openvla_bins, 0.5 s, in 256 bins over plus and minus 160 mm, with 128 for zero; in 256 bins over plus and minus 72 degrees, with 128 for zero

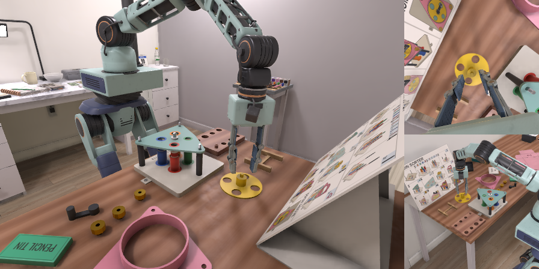R 110 79 586, -3 91 41, -99 2 -11, 44. Base. Camera 1153, 2 -91 -40

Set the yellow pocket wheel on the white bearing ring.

127 146 135 128 128 128 81 128 128 128
